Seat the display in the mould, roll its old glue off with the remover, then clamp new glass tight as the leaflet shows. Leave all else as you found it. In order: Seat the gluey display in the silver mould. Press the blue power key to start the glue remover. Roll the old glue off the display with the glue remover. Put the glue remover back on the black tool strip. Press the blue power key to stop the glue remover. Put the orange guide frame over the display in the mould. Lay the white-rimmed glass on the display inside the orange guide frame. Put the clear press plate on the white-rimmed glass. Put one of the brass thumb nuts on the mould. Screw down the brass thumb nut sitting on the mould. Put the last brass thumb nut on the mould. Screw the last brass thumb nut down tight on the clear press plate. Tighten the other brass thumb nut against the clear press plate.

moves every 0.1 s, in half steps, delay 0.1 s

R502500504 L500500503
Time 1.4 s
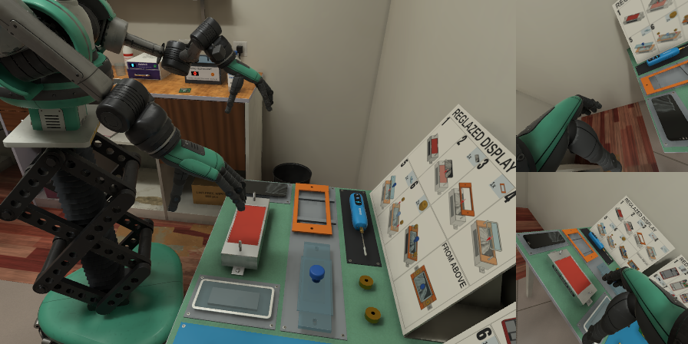C531 R476592374499600500598501522096t515488623i521606624m504606625r487607622l472604602e393485365 L494583476501600501402501478096t515512623i521394624m504394625r487393622l472396602e433564543

R502498504
Re490508499 Le505504494
R502498501e485514503 L503500503e510510495
Re479522506 Le514516493
Re477526509 L503496503e518518491
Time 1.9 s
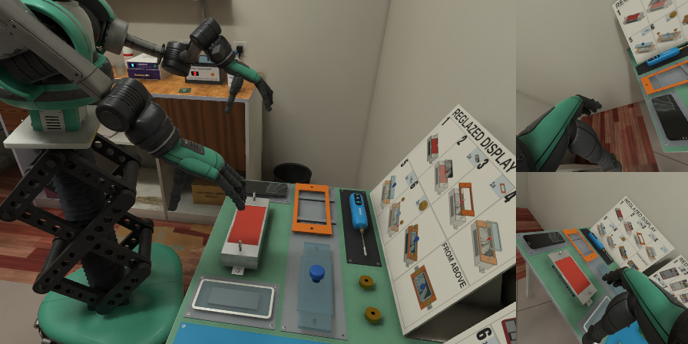C531 R476591374499600500598501521096t515488623i521606624m504606625r487607622l472604602e391487366 L494583477501600501402501478096t515512623i521394624m504394625r487393622l472396602e434566543

Re473532511 Le521522491
Re470536514 Le523526491
R502496501e467540517 Le525528489
Re467544517 Le526528488
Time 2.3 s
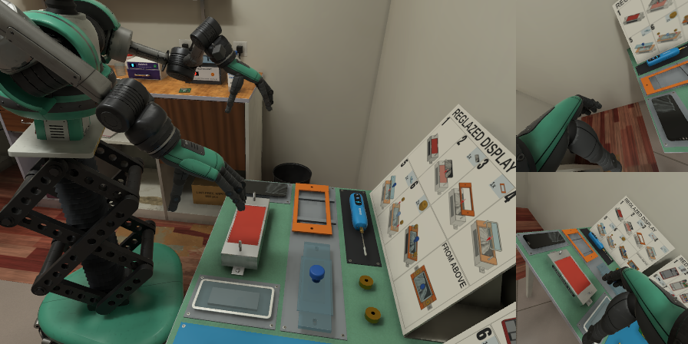C531 R476592374499600500598501521096t515488623i521606624m504606625r487607622l472604602e386493369 L494583476501600500402501478096t515512623i521394624m504394625r487393622l472396602e438572542

R502498504e462558507 L500500503e526528488
Re459572496 Le526528488
Re458578491 Le525522489
Re465572489 L502500501e523506498
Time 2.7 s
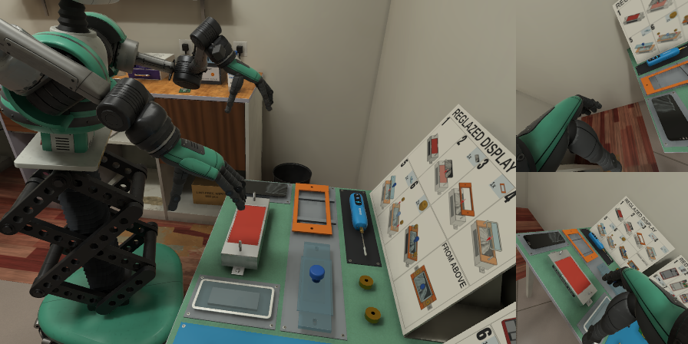C531 R476591374499600500598501521096t515488623i521606624m504606625r487607622l472604602e378506370 L494583477501600500402501478096t515512623i521394624m504394625r487393622l472396602e443578540

R502500501e474562491 L502502501e522494505
Re484546491 Le518490507
R502502501e491532495 L502504504
Re497514495
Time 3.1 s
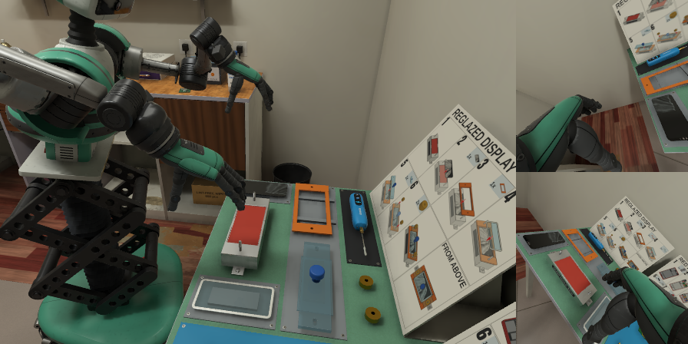C531 R476591374499600500598500521096t515488623i521606624m504606625r487607622l472604602e374515369 L494583476501600501402501478096t515512623i521394624m504394625r487393622l472396602e446577542

hold
hold
hold
hold
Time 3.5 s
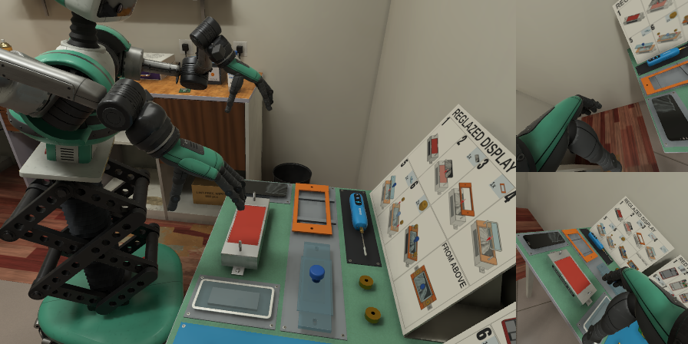C531 R476591373499600500598501521096t515488623i521606624m504606625r487607622l472604602e374516369 L494583476501600501402501478096t515512623i521394624m504394625r487393622l472396602e446577542

hold
B500497496
B502488484
R502502501 B503475467
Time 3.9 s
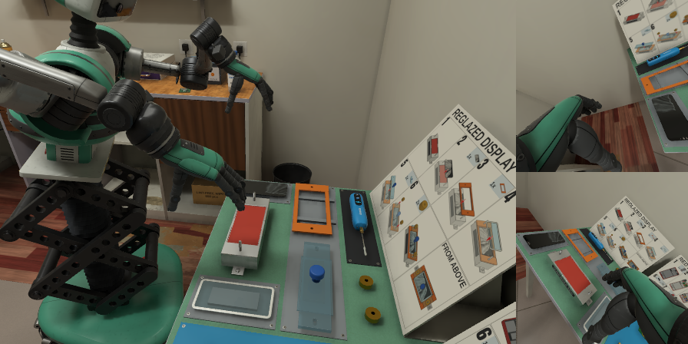C531 R475591373499600500598501521096t515488623i521606624m504606625r487607622l472604602e373516368 L494583476501600500402501479096t515512623i521394624m504394625r487393622l472396602e448577539

B504461450
B504451438
B504446431
B504446429
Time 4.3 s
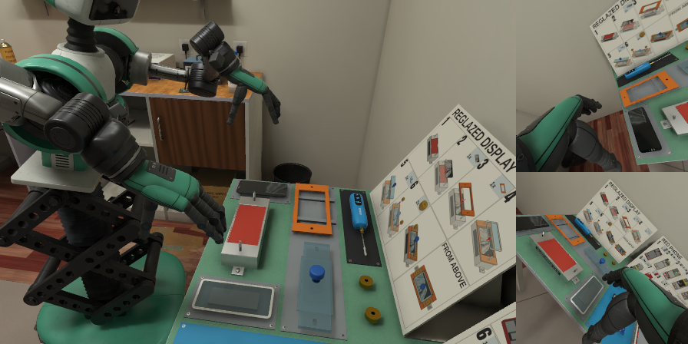C531 R465592343499600500600501506096t515488623i521606624m504606625r487607622l472604602e361516351 L499583442501600500400501493096t515512623i521394624m504394625r487393622l472396602e463577508

B503449432
B503455441
B503465454
B502478471
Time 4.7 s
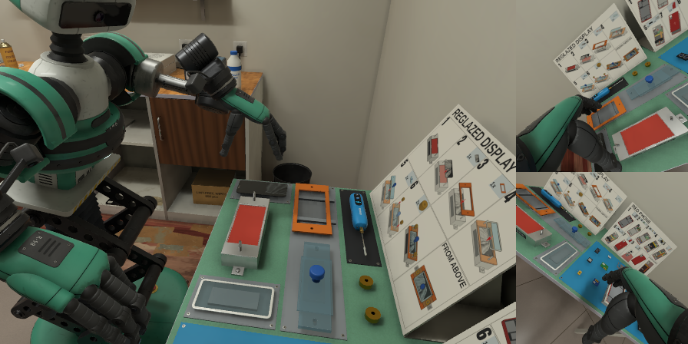C531 R445592308499600501599501488096t515488623i521606624m504606625r487607622l472604602e346516336 L496583399501600501401501511096t515512623i521394624m504394625r487393622l472396602e472577474

hold
hold
hold
hold
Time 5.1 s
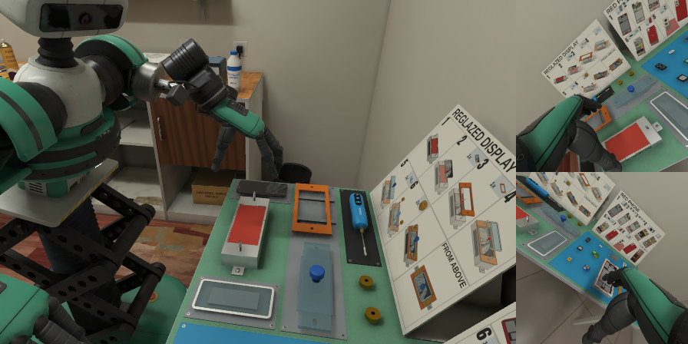C531 R441592303499600500599501485096t515488623i521606624m504606625r487607622l472604602e344516335 L495583393501600500401501514096t515512623i521394624m504394625r487393622l472396602e473577470

hold
hold
hold
hold
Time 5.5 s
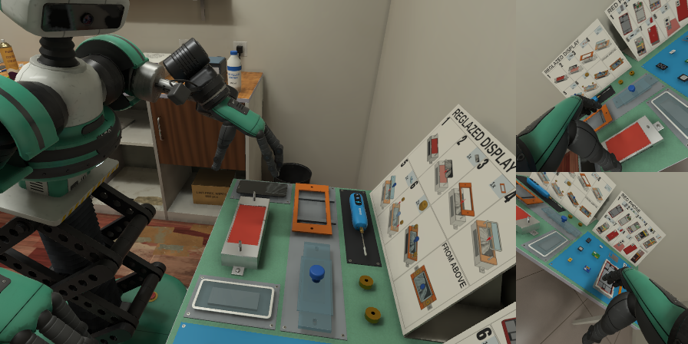C531 R441592303499600500599501485096t515488623i521606624m504606625r487607622l472604602e344516335 L495583392501600500401501514096t515512623i521394624m504394625r487393622l472396602e473577470

hold
hold
hold
hold
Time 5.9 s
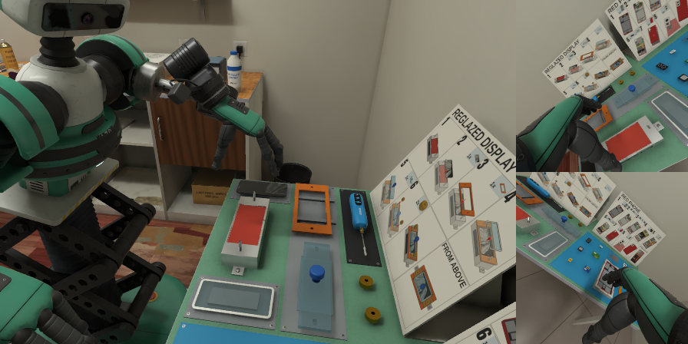C531 R441592303499600500599501485096t515488623i521606624m504606625r487607622l472604602e344516335 L495583393501600500401501514096t515512623i521394624m504394625r487393622l472396602e473577470

Li501500500r500513502l500503502
Li502500500m501500500r501546492l502524507
Li502500500m502500500r502561468l506556494
Lr502548450l507560465
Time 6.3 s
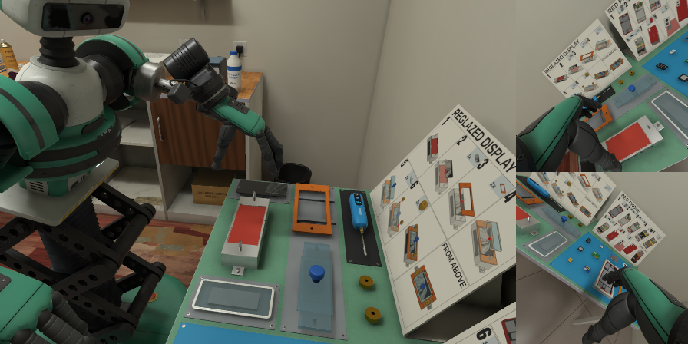C531 R441592303499600500599501485096t515488623i521606624m504606625r487607622l472604602e344516335 L495583393501600500401501514096t515512623i522395624m505394625r488427619l473412609e473577470

Lr502521459l504537454
Ll501508468
Lr500500494l500499486
Lr500500495l501499494
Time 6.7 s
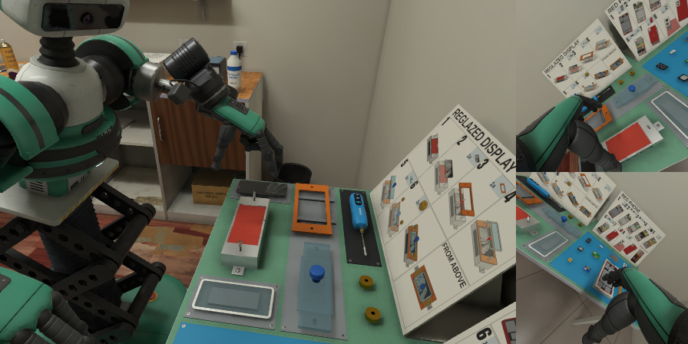C531 R441592303499600500599501485096t515488623i521606624m504606625r487607622l472604602e344516335 L495583393501600500401501514096t515512623i523394624m506394625r490461571l478461564e473577470

R502500501 Lr500499495
R509498505501498496500
R522498514505494491500e505506488
R537498521507490485500e508510481
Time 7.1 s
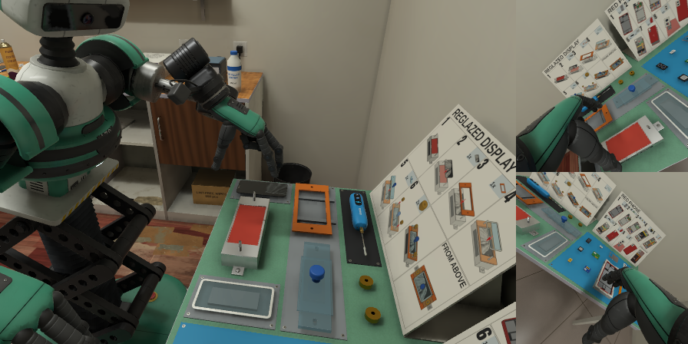C531 R442592304501600501599499486096t515488623i521606624m504606625r487607622l472604602e344517334 L495583393501600500401501514096t515512623i523394624m506394625r490460566l479461559e473577470

R551496530508488481500e513514472
R564492536511486475500e516520466
R576486543512484471500e521526460
R583484547514486465500e525532455
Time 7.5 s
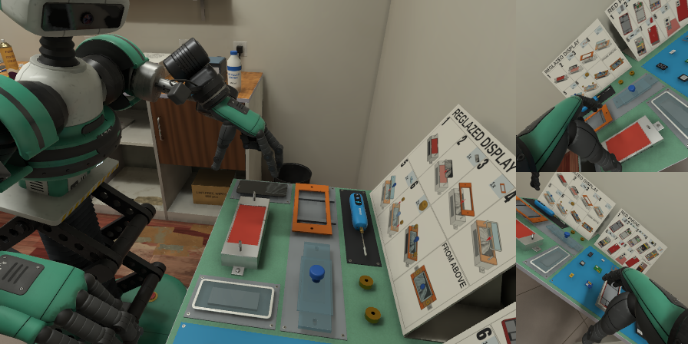C531 R454591310515599508599486494096t515488623i521606624m504606625r487607622l472604602e348520327 L495583393501600500401501514096t515512623i523394624m506394625r490460566l479461559e473577470

R589478549517488462500e527538452
R592476549518492460500e531544448
R593474548518496460500e538552446
R594476543518502463500e542558444
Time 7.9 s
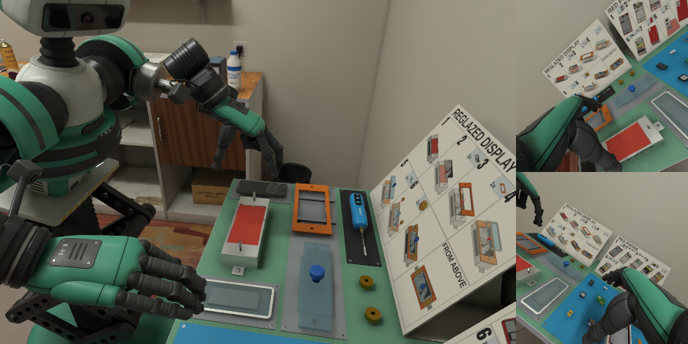C531 R473586321538590521592461499096t515488623i521606624m504606625r487607622l472604602e355528317 L495583393501600500401501514096t515512623i523394624m506394625r490460566l479461559e473577470

R591482541519508469500e549564445
R587492537519514474500e554568449
R580504539520516483500e562572455
R573520541521516494500e565580461
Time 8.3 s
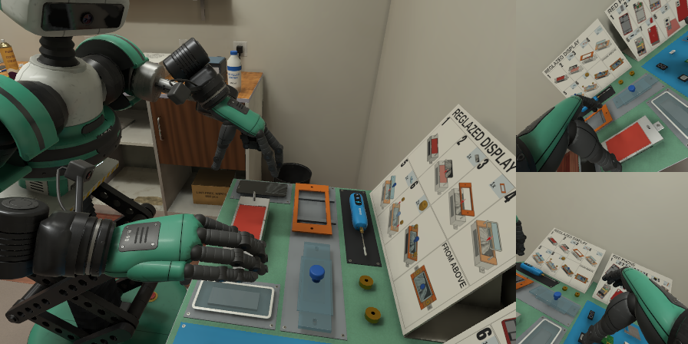C531 R492583329557577528582444488096t515488623i521606624m504606625r487607622l472604602e365541307 L495583392501600500401501514096t515512623i523394624m506394625r490460566l479461559e473577470

R562538547519514508500e565584466
R550548550513510519500e566580475
R535550543499506526500e561570484
R518546525484500528500
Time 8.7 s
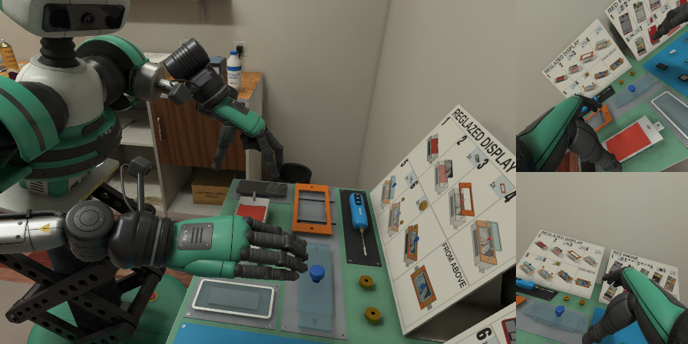C531 R503591338554578532584453475096t515488623i521606624m504606625r487607622l472604602e379556302 L495583392501600500401501514096t515512623i523394624m506394625r490460566l479461559e473577470

R502538507474492528500
R490530497468484528500
R481524494467478530500
R476516498468472528500
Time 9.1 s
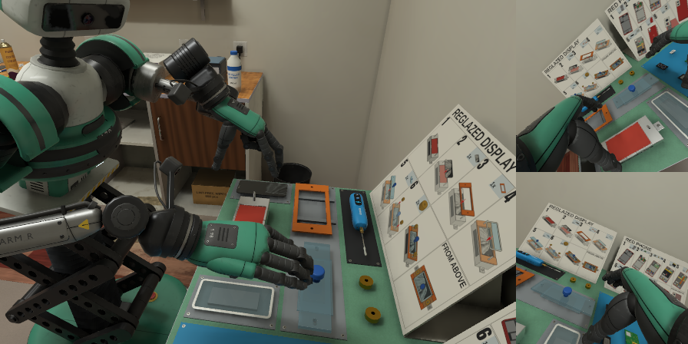C531 R503599339535592520594467488096t515488623i521606624m504606625r487607622l472604602e384562301 L495583393501600500401501514096t515512623i523394624m506394625r490460566l479461559e473577470

R472514502471466525500
R471510507475462523500
R470506511480460520500
R469500515484460518500
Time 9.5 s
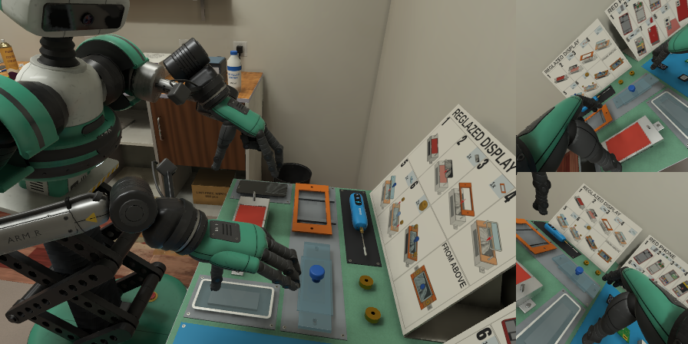C531 R496602339515599508598484516096t515488623i521606624m504606625r487607622l472604602e387564301 L495583393501600500401501514096t515512623i523394624m506394625r490460566l479461559e473577470

R467498517487460515500
R470496517490460512500
R474494515492462509500e512516502
R477494515495466506500e512512502
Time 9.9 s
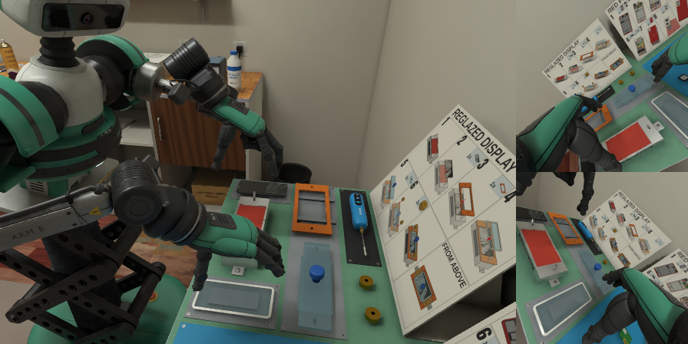C531 R490602342504600502590496543096t515488623i521606624m504606625r487607622l472604602e389566301 L495583393501600500401501514096t515512623i523394624m506394625r490460566l479461559e473577470

R481494513496472505500e507508501
R487494510497478503500e507506501
R489494507500484503500
R492498504
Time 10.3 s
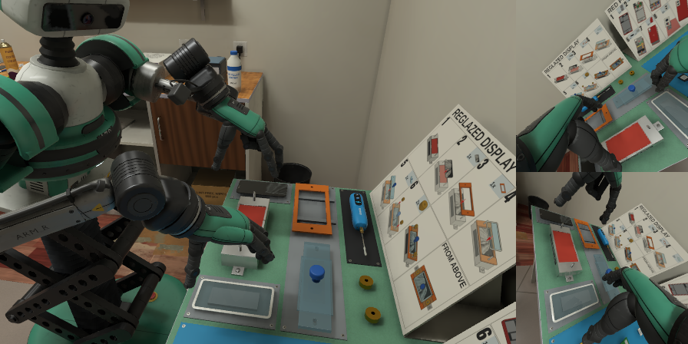C531 R486601344501600500581500559096t515488623i521606624m504606625r487607622l472604602e390567302 L495583393501600500401501514096t515512623i523394624m506394625r490460566l479461559e473577470

R496498502500498500500
hold
hold
hold
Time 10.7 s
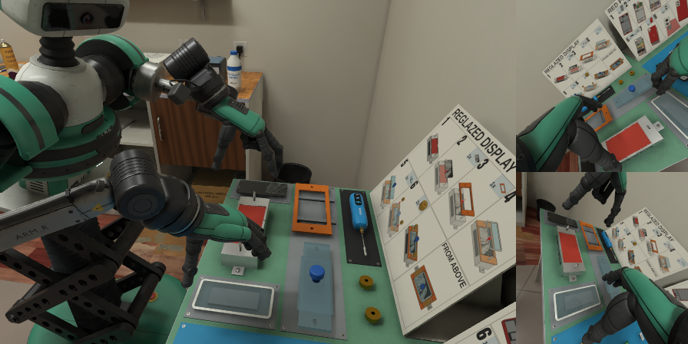C531 R485600345500600500579500561096t515488623i521606624m504606625r487607622l472604602e390567301 L495583393501600500401501514096t515512623i523394624m506394625r490460566l479461559e473577470

L501502508500508500500t500495501i500509501m500506500
L503506518500516500500t500489501i500514501m500511500e507498535
L505510528500524500500t500492501i501507500m500512500e509494557
L507512535500528500500t500494500i501504500m500505500e509488570
L506514539500534500500t500497500i500501500m501500500e505492580
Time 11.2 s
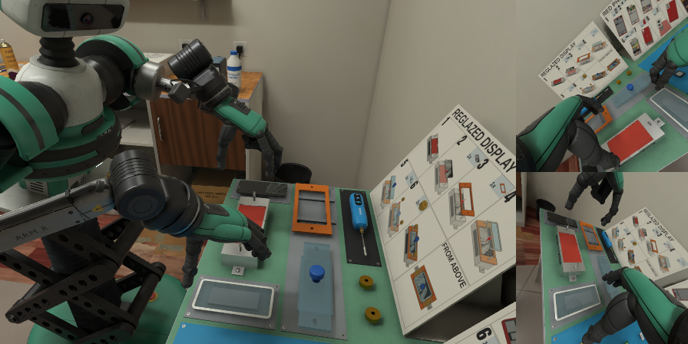C531 R486600345500600500579500561096t515488623i521606624m504606625r487607622l472604602e390567301 L496585396501600500403501526082t515503624i524406625m506405625r490460566l479461559e474576480

L508516543499538502500t500491501i500506501m500503500r500500499e498504582
L509518545499540502500t500498500i500501500m500502500r500500499
L509518545499540502500t500493500i500503500m500504500
L508518546500540500500t500487500i499506500m500506500r500500497l500500498
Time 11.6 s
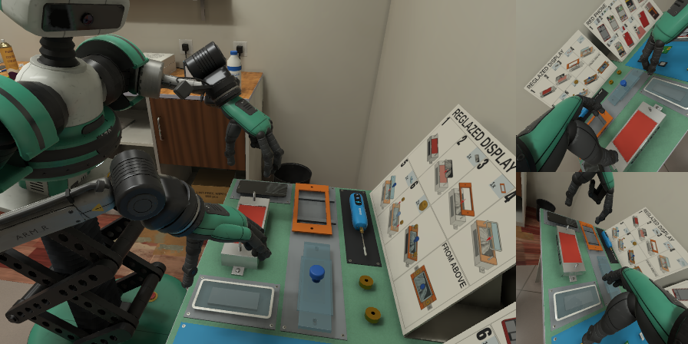C531 R485600345500600500579500561096t515488623i521606624m504606625r487607622l472604602e390567301 L497588405500600500414500550074t515497625i524409626m506407625r490460566l479461559e473578495

L509516545500540500500t500502500i500499500m500501500r500500501l500500501
L509518545500540500500r500500501l500500501e476528556
L509518545499540502500m500497500e474528552
L508518546499540502500
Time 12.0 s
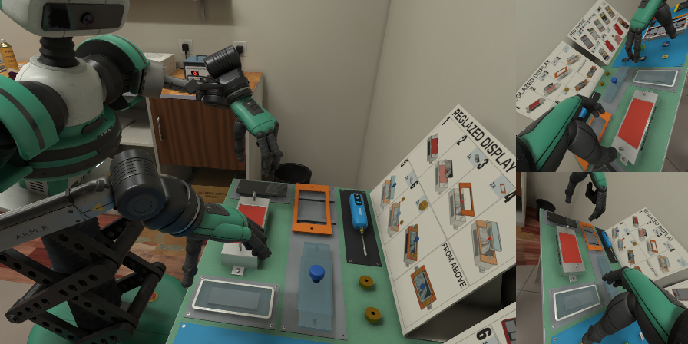C531 R485600345500600500579500561096t515488623i521606624m504606625r487607622l472604602e390567301 L499592414501600500431500572072t515497625i524409626m506409625r490460566l479461560e468583507

L509518545500540500500
L509518545500542500500
L508518543500542500500
L508518546499540502500
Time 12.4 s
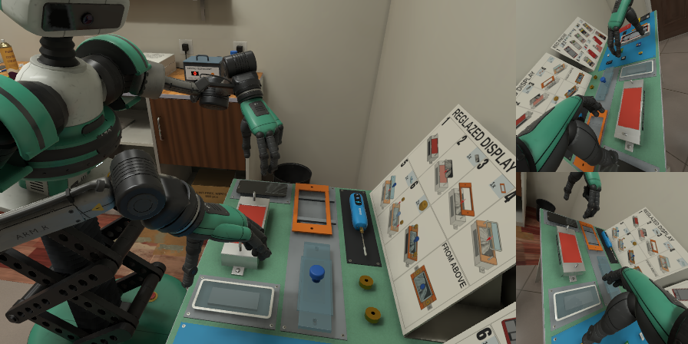C531 R485600345500600500579500561096t515488623i521606624m504606625r487607622l472604602e390567301 L501596423500600500454500589075t515498625i524409626m506408625r490460566l479461560e464586516

L507520545500540500500
L509518545500540500500
L508518543500540500500
L509518545500540500500
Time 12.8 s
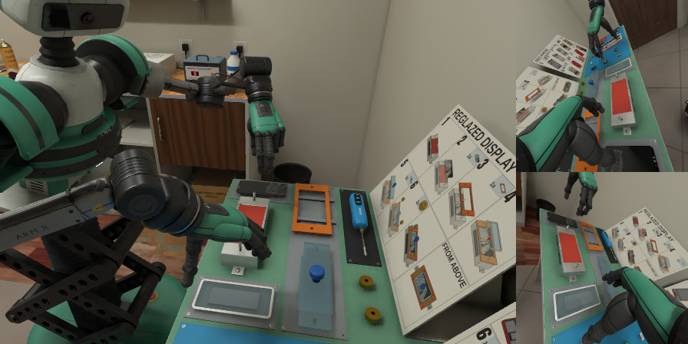C531 R485600345500600500579500561096t515488623i521606624m504606625r487607622l472604602e390567301 L502599432500600500481500598075t515498625i524409626m506408625r490460566l479461560e460587521

L509522545500540500500
L508540541500538500500
L507560535500532500500
L502572523502520501500
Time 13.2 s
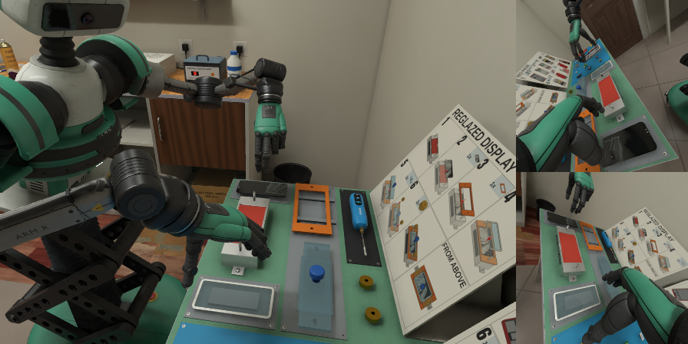C531 R485600345500600500579500561096t515488623i521606624m504606625r487607622l472604602e390567301 L504606440500600499507501600075t515498625i524409626m506408625r490460566l479461560e458589523

L501568511
L499552502500502500500
L500536500
L500518500
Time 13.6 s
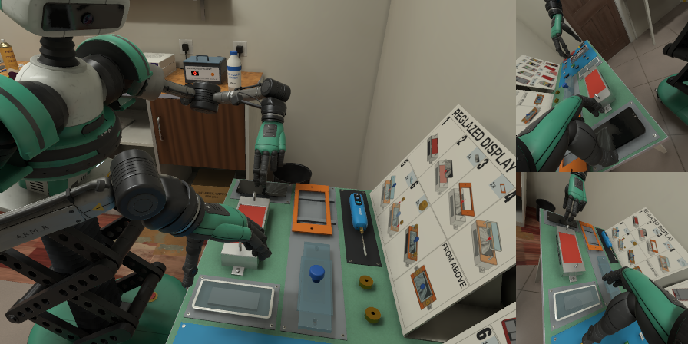C531 R485600345500600500579500561096t515488623i521606624m504606625r487607622l472604602e390567301 L504618442499600500514501599075t515498625i524409626m506408625r490460566l479461560e456593523

hold
hold
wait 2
L500514497
L498530496500500497500
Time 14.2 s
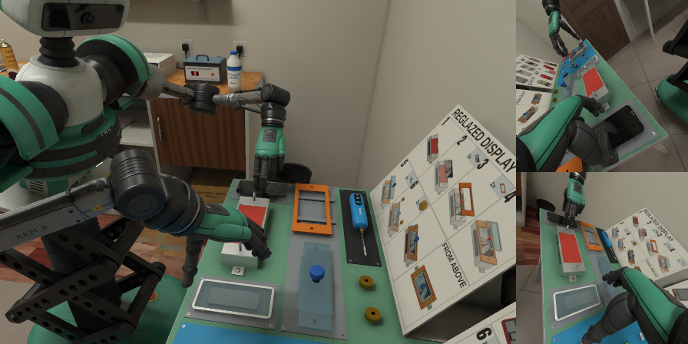C531 R485600345500600500579500561096t515488623i521606624m504606625r487607622l472604602e390567301 L504620442499600500514501599075t515498625i524409626m506408625r490460566l479461560e455593523

L498532496
L498518499
L498506499
hold
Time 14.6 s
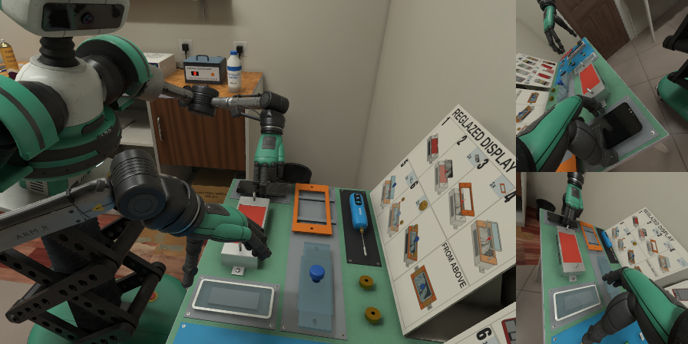C531 R485600345500600500579500561096t515488623i521606624m504606625r487607622l472604602e390567301 L504625442501600499514500599075t515498625i524409626m506408625r490460566l479461560e454595523

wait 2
L500500500
L500502500
L500504500
L500504500
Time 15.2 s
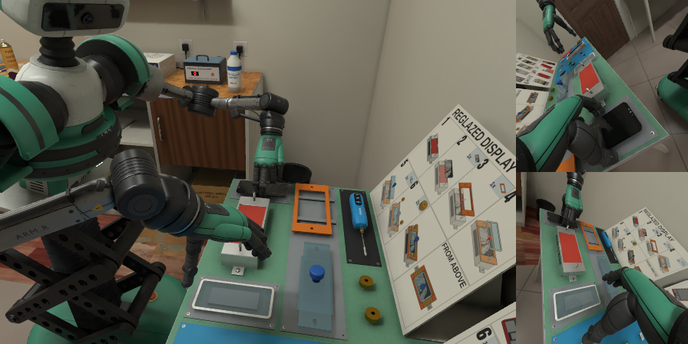C531 R485600345500600500579500561096t515488623i521606624m504606625r487607622l472604602e390567301 L504626442501600499514500599075t515498625i524409626m506408625r490460566l479461560e454595523

L500504500
L500504500
hold
L500498500
hold
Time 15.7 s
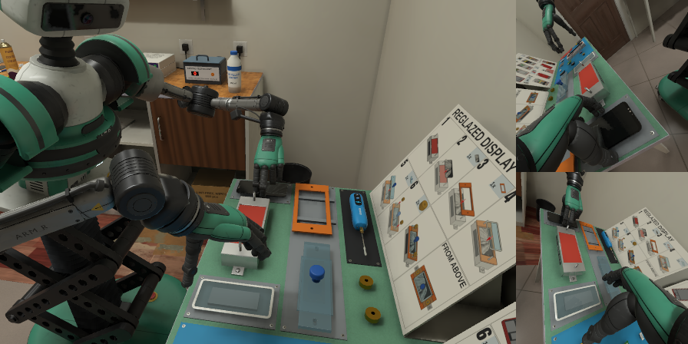C531 R485600345500600500579500561096t515488623i521606624m504606625r487607622l472604602e390567301 L504626442501600499514501599075t515498625i524409626m506408625r490460566l479461560e454595523

hold
hold
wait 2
L497500503501500498500t500496500i500504500m500506500
Lt500490500i500510500m500510500
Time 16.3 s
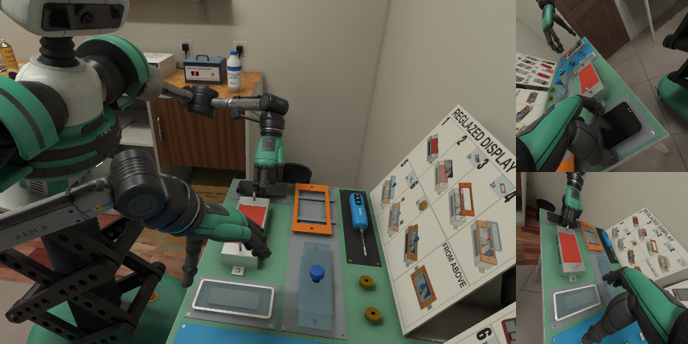C531 R485600345500600500579500561096t515488623i521606624m504606625r487607622l472604602e390567301 L504626442501600499514500599075t515498625i524409626m506408625r490460566l479461560e454595523

L499500504t500497500i500501500m500501500
Lt500493500i500502500m500503500r500500497l500500498
Lt500494500i500502500m500503500l501500497
Lt500494500r500500497
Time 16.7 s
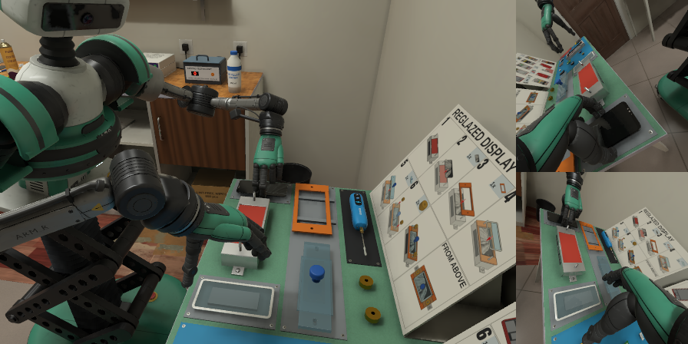C531 R485600345500600500579500561096t515488623i521606624m504606625r487607622l472604602e390567301 L504626442501600500514500599063t515491625i524414626m506414625r490460564l479461559e454595524

Lt500494500i500504500m500504500r500500497l501499497
Lr500500497
Lt500493500r500500497l500500498
Lr500499497l500500498
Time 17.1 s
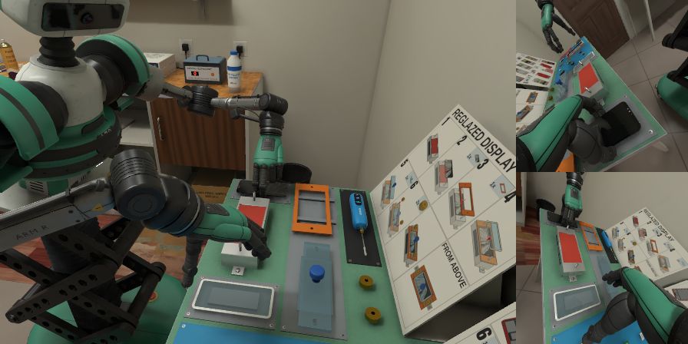C531 R485600345500600500579500561096t515488623i521606624m504606625r487607622l472604602e390567301 L504626442501600500514500599061t515491625i524415626m506415625r490460561l479460555e454595524

hold
L500498500
L500492500m500504499r500499499l500499499
L500482500
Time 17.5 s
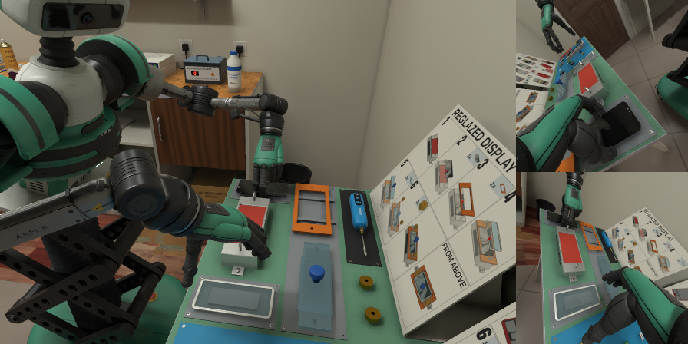C531 R485600345500600500579500561096t515488623i521606624m504606625r487607622l472604602e390567301 L504626442501600500514500599061t515491625i524415626m506415626r490459559l479460553e454595524

L500468500
L498452499r499499499
L498434499
L496428492500492500500
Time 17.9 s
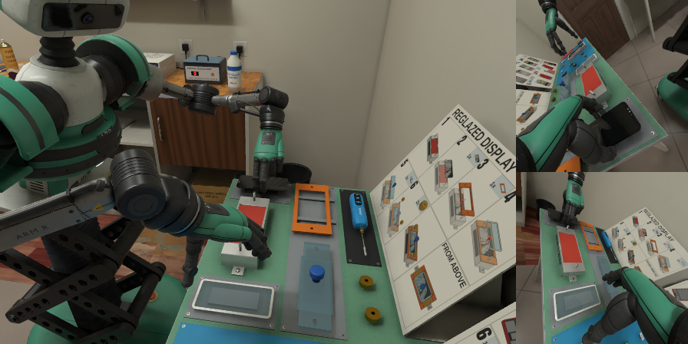C531 R485600345500600500579500561096t515488623i521606624m504606625r487607622l472604602e390567301 L504619442501600500514500599061t515491625i524415626m506415625r490458558l478459553e456592523

L497432482500480500500
L495452469500470500500
L493476462500464500500
L492494459500460500500
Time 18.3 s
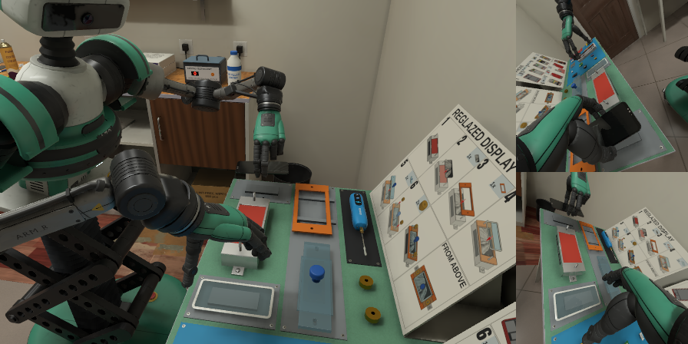C531 R485600345500600500579500561096t515488623i521606624m504606625r487607622l472604602e390567301 L503607438501600500499500600061t515491625i524415626m506415625r490458557l478459553e458590522

L492498459500460500500
L492498459500460500500
L490498460500460500500
L490500460500458500500
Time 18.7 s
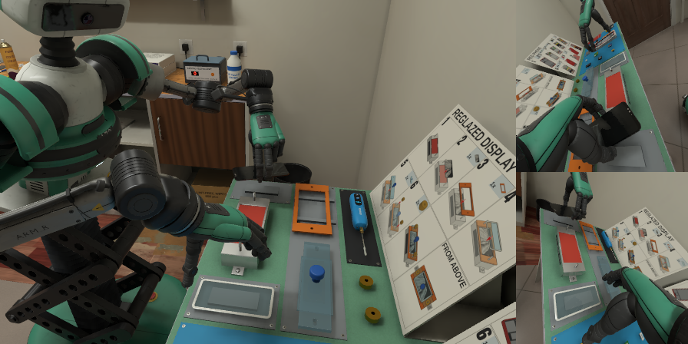C531 R485600345500600500579500561096t515488623i521606624m504606625r487607622l472604602e390567301 L502607430501600501471500596061t515491625i524415626m506415625r490458557l478459553e459591520

L491500461500458500500
L492500459500460500500
L492498459500460500500
L492498459500460500500
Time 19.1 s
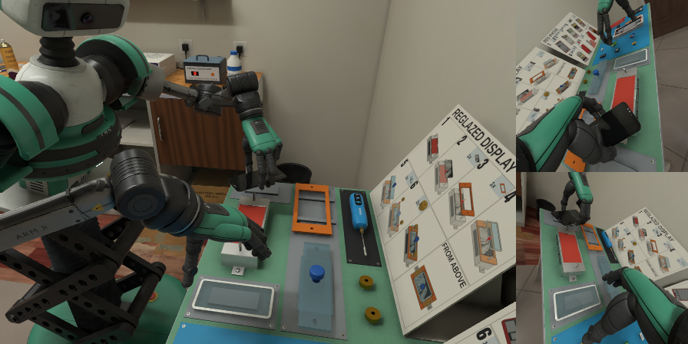C531 R485600345500600500579500561096t515488623i521606624m504606625r487607622l472604602e390567301 L500607422501600501445500584061t515491625i524415626m506415625r490458557l478459553e462592514

L492498459500460500500
L491498458500460500500
L490498460500458500500
L490500460500458500500
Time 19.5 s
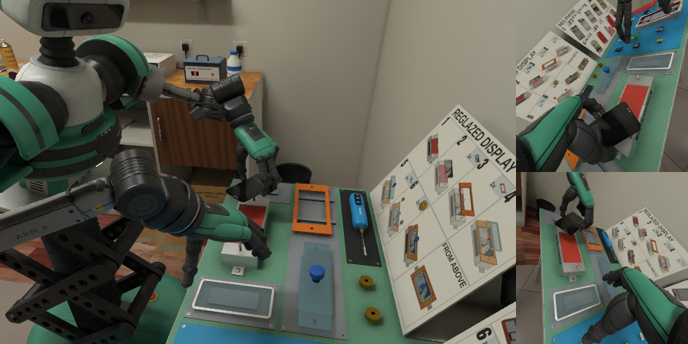C531 R485600345500600500579500561096t515488623i521606624m504606625r487607622l472604602e390567301 L499607413500600501424499565061t515491625i524415626m506415625r490458557l478459553e465593504

L491500461501460498500
L492498459501460498500t501493500i499503500
L492498459500460500500e513492435
L491500461500462500500e510490438
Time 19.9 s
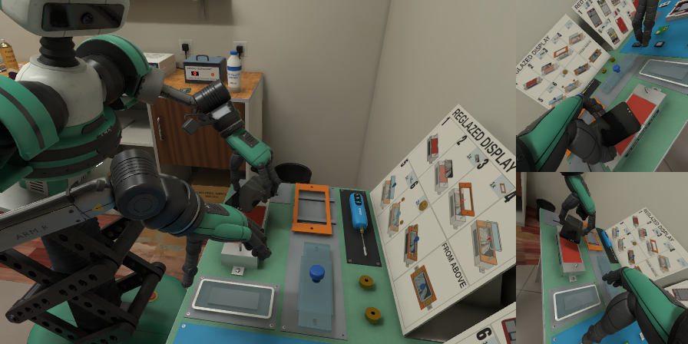C531 R485600345500600500579500561096t515488623i521606624m504606625r487607622l472604602e390567301 L497607405500600501409500541061t515491625i524415626m506415625r490458557l478459553e468593491

L491500464500464500500e509486442
L493508471501470498500e511482457
L495524478501478498500e509480474
L498534487500486500500e506486492
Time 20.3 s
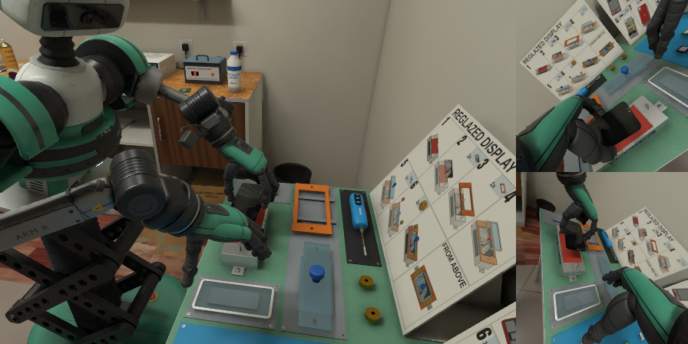C531 R485600345500600500579500561096t515488623i521606624m504606625r487607622l472604602e390567301 L496608399500600501402500519061t516491625i523415626m506415625r490458557l478459553e470589482

L498532493e503490503
L498524499500498500500e502496507
hold
hold
